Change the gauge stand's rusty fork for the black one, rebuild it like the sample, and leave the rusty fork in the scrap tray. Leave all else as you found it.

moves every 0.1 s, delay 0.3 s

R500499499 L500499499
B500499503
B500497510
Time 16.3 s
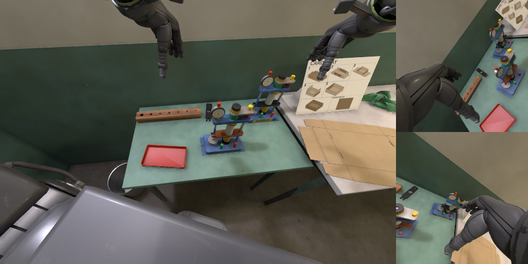C553 R577543336500600500527500596081t513490603i518589604m503590605r489590602l476588586e609506248 L485537328500600500473500404081t513510603i518411604m503410605r489410602l476412586e408492277 E516553

B501494520
B502491530
L500500499 B502488539
B502485549
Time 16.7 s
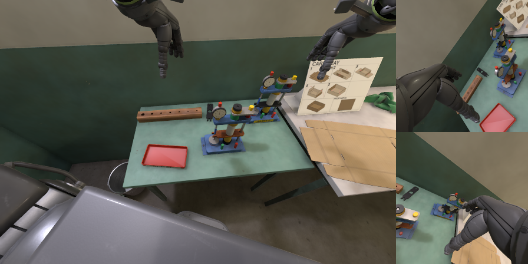C553 R577543336500600500527500596081t513490603i518589604m503590605r489590602l476588586e609506248 L485537328500600500473500404081t513510603i518411604m503410605r489410602l476412586e408492277 E516553

R500500498 B503483557
B504480565
B505479571
B505477577
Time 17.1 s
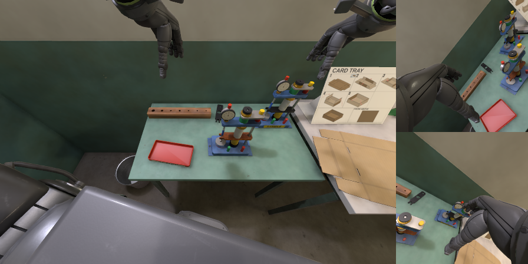C553 R577543336500600500527500596081t513490603i518589604m503590605r489590602l476588586e609506248 L485537328500600500473500404081t513510603i518411604m503410605r489410602l476412586e408492277 E516553

B505476580
B505475584
B506474585
B506474586
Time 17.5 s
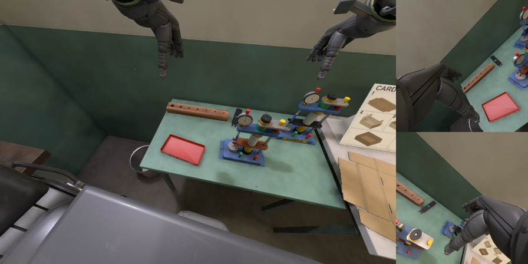C553 R577543336500600500527500596081t513490603i518589604m503590605r489590602l476588586e609506248 L485537328500600500473500404081t513510603i518411604m503410605r489410602l476412586e408492277 E516553

B505474585
B505476584
R499499499 B505476580
B505478575
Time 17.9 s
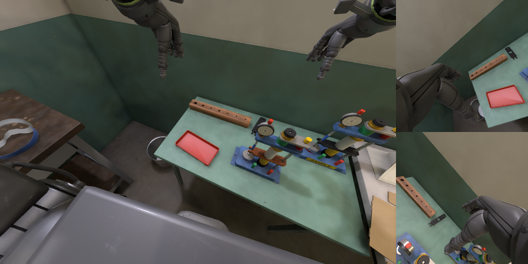C553 R577543336500600500527500596081t513490603i518589604m503590605r489590602l476588586e609506248 L485537328500600500473500404081t513510603i518411604m503410605r489410602l476412586e408492277 E516553

B504479569
B504481563
B503483555
B502486547
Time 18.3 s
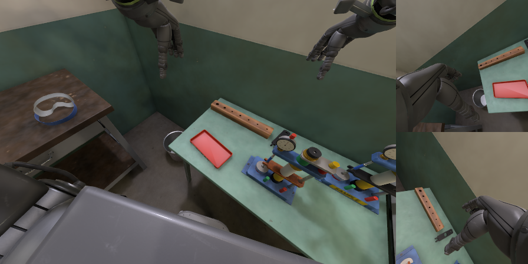C553 R577543336500600500527500596081t513490603i518589604m503590605r489590602l476588586e609506248 L485537328500600500473500404081t513510603i518411604m503410605r489410602l476412586e408492277 E516553

B502489538
B502492528
B501495517
B500498507
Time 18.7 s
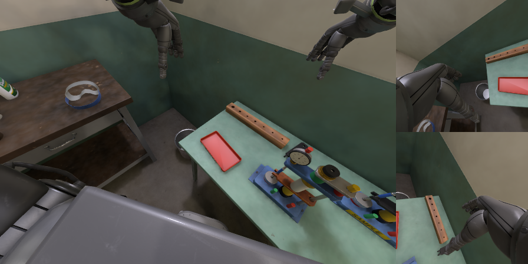C553 R577543336500600500527500596081t513490603i518589604m503590605r489590602l476588586e609506248 L485537328500600500473500404081t513510603i518411604m503410605r489410602l476412586e407492277 E516553

hold
hold
hold
hold
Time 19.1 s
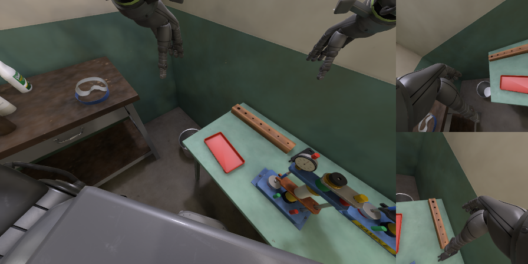C553 R577543336500600500527500596081t513490603i518589604m503590605r489590602l476588586e609506248 L485537328500600500473500404081t513510603i518411604m503410605r489410602l476412586e407492277 E516553

hold
E492499
E470495
E444490
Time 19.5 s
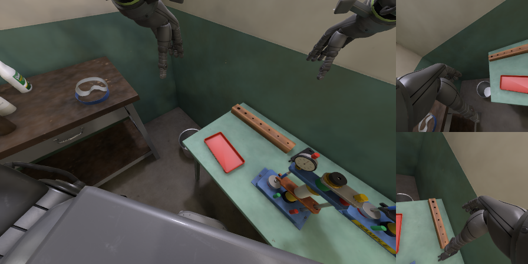C553 R577543336500600500527500596081t513490603i518589604m503590605r489590602l476588586e609506248 L485537328500600500473500404081t513510603i518411604m503410605r489410602l476412586e408492277 E516553

E428488
E433489
hold
hold
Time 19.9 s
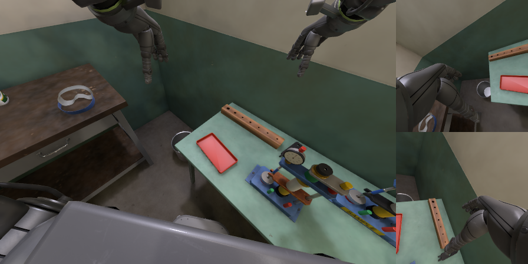C552 R558543347500600500511500599081t513490603i518589604m503590605r489590602l476588586e605507266 L469537324500600500489500401081t513510603i518411604m503410605r489410602l476412586e401492260 E506551

hold
hold
hold
hold
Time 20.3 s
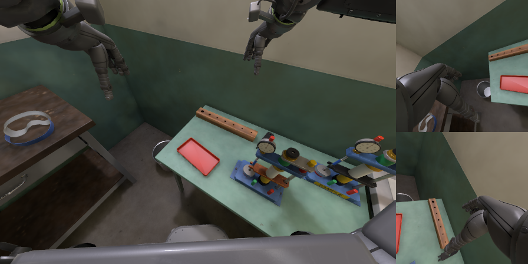C550 R540544354500600500496500600081t513490603i518589604m503590605r489590602l476588586e598507281 L455538318500600500504500400081t513510603i518411604m503410605r489410602l476412586e398493245 E497550

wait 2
R500501497499501502500
R501503494498503505500e502499497
R502506490496506509500e505498492
R503509485493509514500e508497488
R503512480490513519500e511498484
R503515476487518525500e514498480
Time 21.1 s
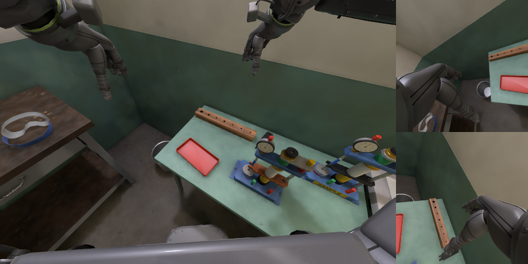C550 R540545354497600498497502600081t513490603i518589604m503590605r489590602l476588586e599507280 L455538318500600500505500400081t513510603i518411604m503410605r489410602l476412586e398493245 E497550

R502516472483523530500e516499476
R502516469479528536500e519501472
R501514467475533541500e521504469
R500511467471539547500e523507465
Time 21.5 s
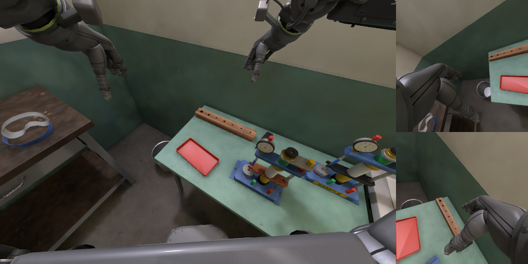C550 R540549347473596489512514598081t513490603i518589604m503590605r489590602l476588586e604506273 L455538318500600500505500400081t513510603i518411604m503410605r489410602l476412586e398493245 E497550

R500505470467544553500e525512463
R503496476464549559500e526517460
R509483488461554566500e527523459
R519470501461556571500e527530459
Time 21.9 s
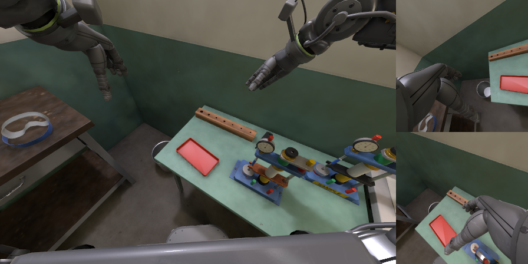C550 R538553336425565486531553579081t513490603i518589604m503590605r489590602l476588586e611508261 L455538318500600500505500400081t513510603i518411604m503410605r489410602l476412586e398493245 E497550

R533459515463555575500e525536462
R547453524466551577500e523541466
R557456529468547578500e520545474
R562466529468542579500
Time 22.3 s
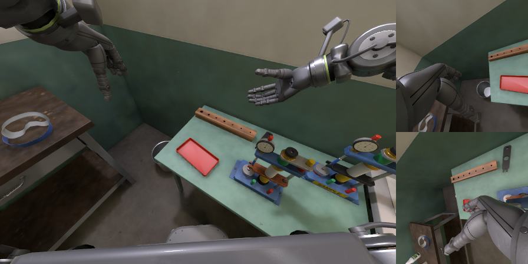C550 R541544335405495531505595530081t513490603i518589604m503590605r489590602l476588586e620518247 L455538318500600500505500400081t513510603i518411604m503410605r489410602l476412586e398493245 E497550

R559481528466536580500
R551497526464530580500
R536513524461524578500
R518525521459518575500
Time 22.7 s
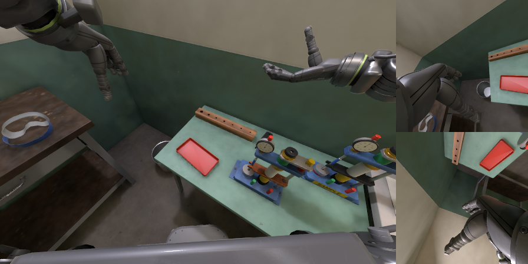C550 R563529346467453582431572513081t513490603i518589604m503590605r489590602l476588586e626534240 L455538318500600500505500400081t513510603i518411604m503410605r489410602l476412586e398493245 E497550

R499533517457514570500
R483537513457511564500e497526534 Le500500500
R469537507456508556500e494520539
R457535501455507549500e492508540 Le500500501
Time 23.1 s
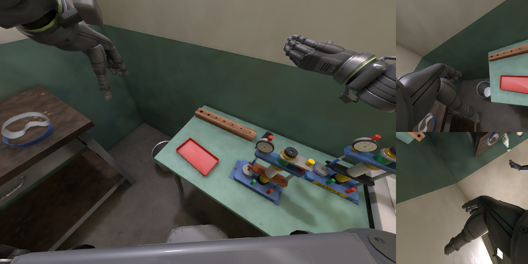C550 R576537356523502597404488523081t513490603i518589604m503590605r489590602l476588586e628547246 L455538318500600500505500400081t513510603i518411604m503410605r489410602l476412586e398493245 E497550

R450533493454506543500e489498542 Le501500501
R450528486457506533500e489490538 Le501500500
R454524480459507525500e487484533
R460521476461508518500e487479530
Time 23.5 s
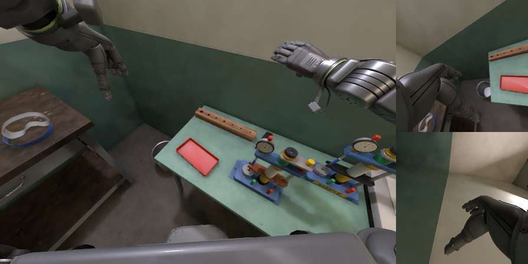C550 R566550357514556582424453545081t513490603i518589604m503590605r489590602l476588586e626552259 L455538318500600500505500400081t513510603i518411604m503410605r489410602l476412586e398493245 E497550

R467517473464509512500e487476526
R474514472468510507500e487475522
R480511472472510503500e488476518
R486508474476510501500e489478514
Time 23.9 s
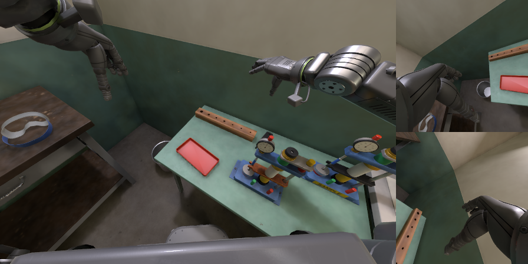C550 R551559350498589546443462572081t513490603i518589604m503590605r489590602l476588586e622545269 L455538318500600500505500400081t513510603i518411604m503410605r489410602l476412586e398492245 E497550

R491505477480509499500e491480510
R495504481484508498500e492481507
R497502485488507498500e494485505
R498501489492505499500e496490503
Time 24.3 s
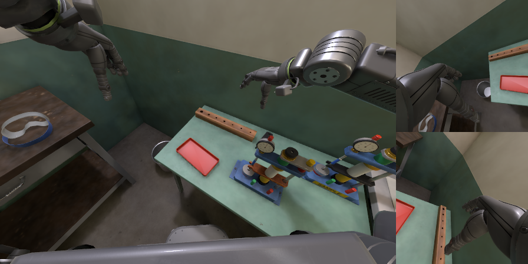C550 R544564340497599515454486588081t513490603i518589604m503590605r489590602l476588586e619538274 L455538318500600500505500400081t513510603i518411604m503410605r489410602l476412586e398493245 E497550

R499501493495503499500
R500500496
hold
hold
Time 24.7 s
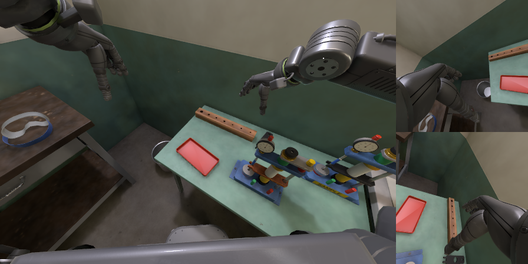C550 R543565335499600501461499592081t513490603i518589604m503590605r489590602l476588586e617534275 L455538318500600500505500400081t513510603i518411604m503410605r489410602l476412586e398493245 E497550

hold
hold
hold
R499499498
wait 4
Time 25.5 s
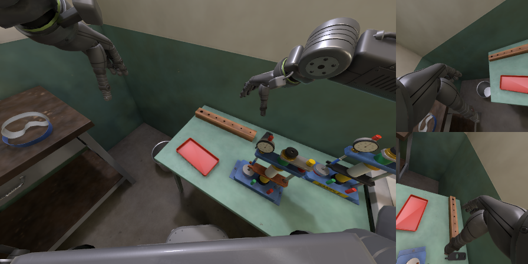C550 R543565334500600500461500592081t513490603i518589604m503590605r489590602l476588586e617533275 L455538318500600500505500400081t513510603i518411604m503410605r489410602l476412586e398493245 E497550

hold
Ri501500500r500487501l500496502
Ri502500500m501500500r500463494l502476506
Rm502500500r502448471l505451493
Rr502460456l506451469
Rr502484465l504474462
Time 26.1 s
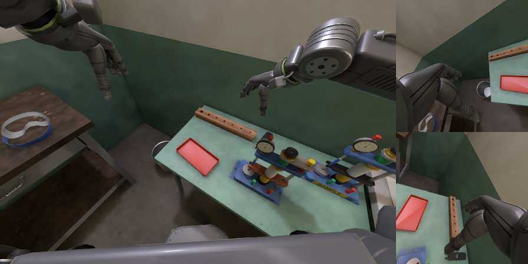C550 R543565334500600500461500592081t513490603i518589604m503590605r489581603l476584588e617533275 L455538318500600500505500400081t513510603i518411604m503410605r489410602l476412586e398493245 E497550

Rr501497484l501494472
Rl500500491
Rt500501500i500496501m500498500r500500496l500500496
R503500500500501500500t500507501i500490501m500493500
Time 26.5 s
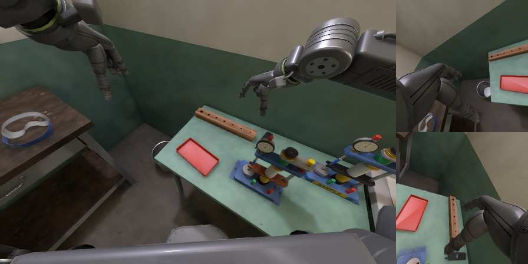C550 R543565334500600500461500592081t513489603i520589604m505590605r491534560l482532557e617533275 L455538318500600500505500400081t513510603i518411604m503410605r489410602l476412586e398493245 E497550

R507500501t500512501i500486501m500488500
R516501505500503500500t500513501m500488500
R524501509501504500500t500506500i500496500m500495500
R536502515501506500500t500504500i500498500m500495500
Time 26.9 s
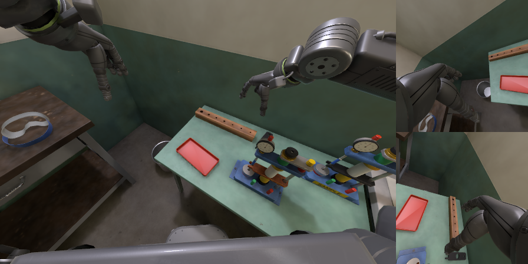C550 R543565334500600500462500592076t513494604i520581606m505585605r492534556l482532550e617534275 L455538318500600500505500400081t513510603i518411604m503410605r489410602l476412586e398493245 E497550

R545503519501507500500t500507500i500496500m500496500r500500499
R553504522501509500500t500502500i501500500m500499500r500500499
R557505523501509500500i500501500m500499500r500501500
R558505523501510500500r500500501
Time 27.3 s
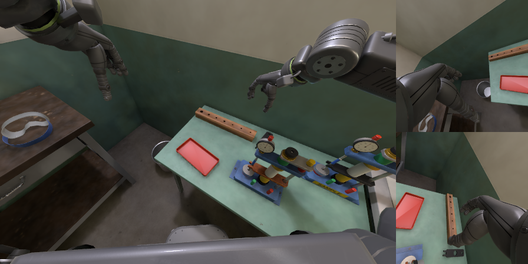C550 R552566338500600500466500594058t513504604i520574606m505575605r492534556l482532550e620537270 L455538318500600500505500400081t513510603i518411604m503410605r489410602l476412586e398493245 E497550

R559505524501509499500e506505487
R557508524501508499500e504504491
R555512524501506499500
R546522521501501500500
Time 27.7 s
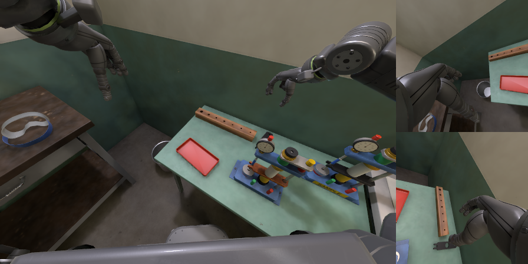C550 R571568346499600501477499597056t513506604i520574606m505573605r492534556l482532550e623541265 L455538318500600500505500400081t513510603i518411604m503410605r489410602l476412586e398493245 E497550

R536531518501495500500
R523540513501488499500
R513546510501484499500
R507549508501482499500
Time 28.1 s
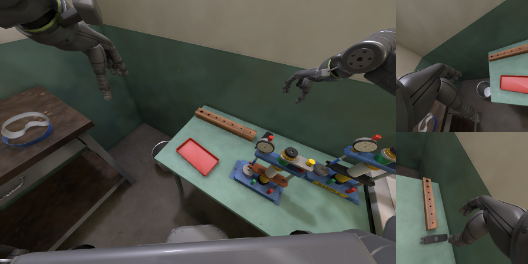C550 R589573354499600501481499598056t513505604i520574606m505573605r492534556l482532550e624544263 L455538318500600500505500400081t513510603i518411604m503410605r489410602l476412586e398493245 E497550

R505549507501482500500
R504548507501482500500
R504548507500482500500
R504549507500482500500
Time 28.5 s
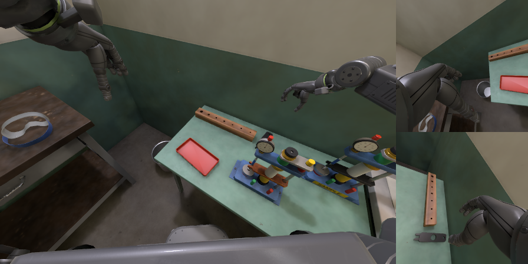C550 R595589358499600502464498593056t513505604i520574606m505573605r492534556l482532550e624547265 L455538318500600500505500400081t513510603i518411604m503410605r489410602l476412586e398493245 E497550

R504549507500482500500e491511522
R504545506501483500500
R504539505501485499500
R503528503501488499500
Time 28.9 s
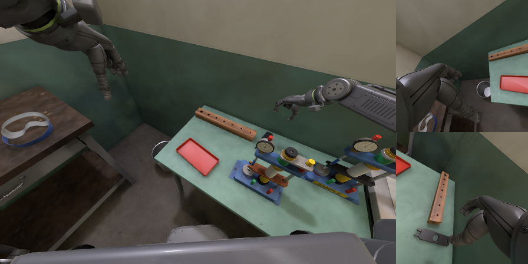C550 R596606361499600501445498583056t513505604i520574606m505573605r492534556l482532550e621551271 L455538318500600500505500400081t513510603i518411604m503410605r489410602l476412586e398493245 E497550

R501518502501492499500
R500509501
R499505500500498500500
hold
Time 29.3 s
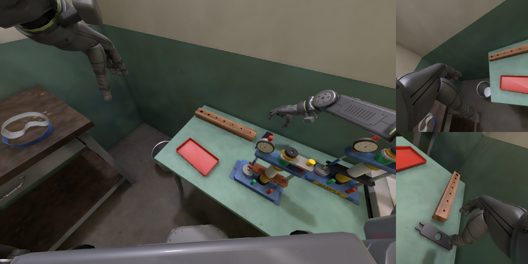C550 R598619363499600501431498573056t513505604i520574606m505573605r492534556l482532550e618555276 L455538318500600500505500400081t513510603i518411604m503410605r489410602l476412586e398493244 E497550

hold
hold
R500503499t500502500m500498500
R500508499t500503500r500500499
